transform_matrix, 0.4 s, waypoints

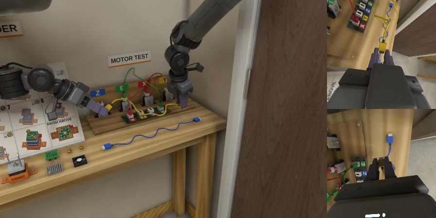R 417 -379 90, 30 -6 -95, -69 -70 -17, 19. L 239 -126 129, 38 -64 -67, -71 -66 23, 19. Base. Camera -428 -457 479, 88 16 -44, 16 -99 -2
right matrix: 0.661 -0.689 0.299 0.417 -0.707 -0.704 -0.059 -0.379 0.251 -0.173 -0.952 0.090; gripper: 0.019
left matrix: 0.591 -0.713 0.378 0.239 -0.389 -0.662 -0.641 -0.126 0.707 0.231 -0.668 0.129; gripper: 0.019
base: 0.000 0.000 0.000

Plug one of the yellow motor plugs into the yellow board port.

right matrix: 0.711 -0.699 0.075 0.427 -0.701 -0.698 0.143 -0.327 -0.047 -0.154 -0.987 0.095; gripper: 0.000
left matrix: 0.581 -0.702 0.412 0.248 -0.316 -0.661 -0.680 -0.124 0.750 0.265 -0.606 0.135; gripper: 0.000
